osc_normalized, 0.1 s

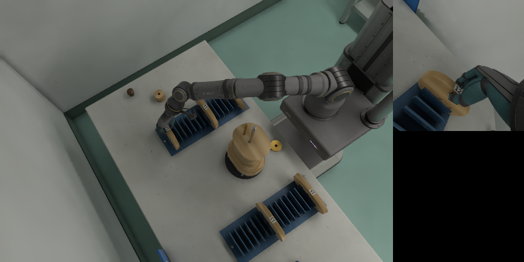R 626 -269 115, 0 0 -100, 100 0 0, 14, tips 13 26 104, 18 53 105, 4 53 105. Base. Camera 718 229 1302, -15 -33 -93, -84 54 -6

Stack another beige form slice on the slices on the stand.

[0.000, 0.000, 0.024, 0.000, 0.000, 0.000, 1.00, 0.000, 0.000, 0.000, 0.000, 0.000, 0.000, 0.000, 0.000, 0.000, 0.000, 0.000, 0.000]
